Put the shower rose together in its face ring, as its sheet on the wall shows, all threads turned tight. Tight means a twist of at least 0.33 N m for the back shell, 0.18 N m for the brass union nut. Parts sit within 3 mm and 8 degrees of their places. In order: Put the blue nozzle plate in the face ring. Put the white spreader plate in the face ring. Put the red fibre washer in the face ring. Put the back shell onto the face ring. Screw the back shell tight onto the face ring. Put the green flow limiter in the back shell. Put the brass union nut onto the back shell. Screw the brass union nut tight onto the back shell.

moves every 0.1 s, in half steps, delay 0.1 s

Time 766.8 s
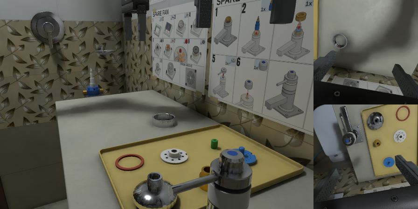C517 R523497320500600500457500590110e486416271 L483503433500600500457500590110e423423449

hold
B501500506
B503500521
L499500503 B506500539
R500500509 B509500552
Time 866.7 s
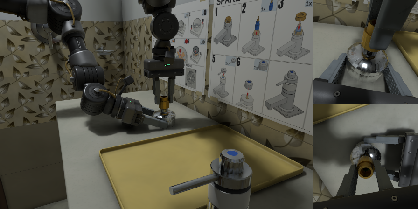C517 R505549412500600500404500473032e497459355 L505563412592537516517500401071e425483443

R500500500500616500500e500500500
R500500500500616500500e500496500
R500500500500616500500
R500500500500616500500e504514498
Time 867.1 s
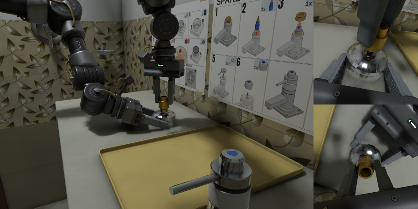C517 R505549412500600500414500552032e496459355 L505563412592537516517500401071e425483443

R500498500501588502500
R500498500500544500500
R498498501500512500500
hold
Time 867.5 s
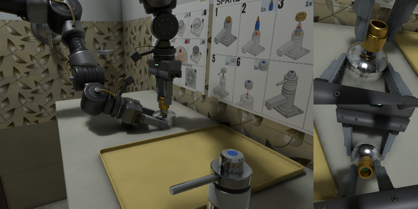C517 R505549412500600500450500586032e497461355 L505563412592537516517500401071e425483443

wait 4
R498496501
hold
hold
R498496501500500500510
R498496501501500502509
hold
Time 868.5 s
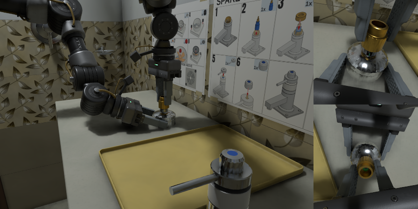C517 R505549412500600500449500586042e497461355 L505563412592537516517500401071e425483443

hold
R501502497500490500500
R502502499500452500500
R500500500500410500500
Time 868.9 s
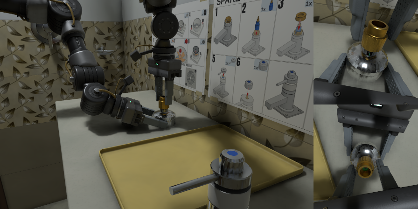C517 R505549412500600500439500579041e497460355 L505563412592537516517500401071e425483443

R498500501500388500500e495470504
R499500498500386500500
R500498500500384500500
R500498500500384500500
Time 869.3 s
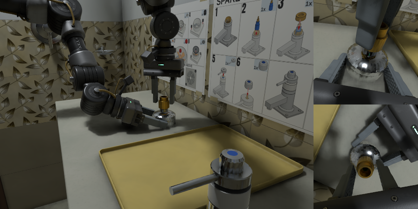C517 R505549412500600500402500522041e496456356 L505563412592537516517500401071e425483443

R500500500500384500500
R500500500500386500500
R500500500500384500500
R500500500500384500500e499490498
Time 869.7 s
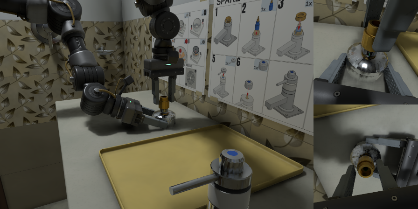C517 R505549412500600499417500444041e494452357 L505563412592537516517500401071e425483443

R500500500500384500500e503502497
R502500499500384500500
R500500500500384500500e500500500
R500498500500384500500e503502497
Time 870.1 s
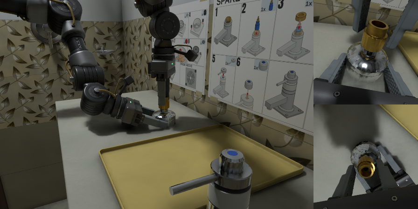C517 R505549412500600499483500401041e493450358 L505563412592537516517500401071e425483443

R500500500501384502500e506504493
R500500500500384500500e500500500
R500500500500384500500e500500500
R500500500500384500500e500500500
